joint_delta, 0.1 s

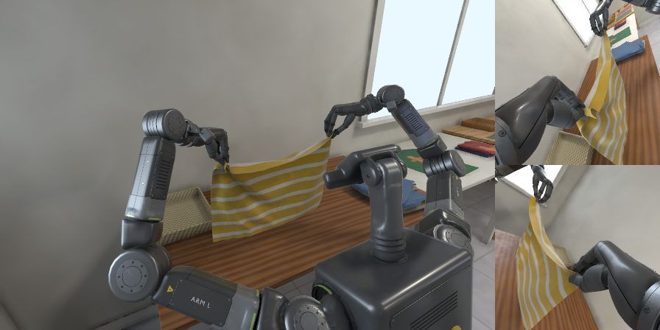R joints 133 57 -65 88 122 -74 -9, 493 -204 417, 26 39 -89, 48 74 46, 0, tips 17 37 125, 21 51 126, 4 49 126, -13 47 121, -28 49 109. L joints 129 52 -56 83 120 -87 -9, 479 210 415, 18 -31 -93, -47 81 -36, 0, tips 15 -40 123, 21 -51 126, 4 -50 125, -12 -47 122, -28 -49 109. Torso joints 130. Base. Camera -160 429 701, 83 -38 -41, -44 -90 -5

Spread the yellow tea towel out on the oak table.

R513516505518506468517500t505546472i497474486m501486492r500500500l500500500 L500514510521516482503500t507460476i497526486m501512493r500499500l500499500 B500500500
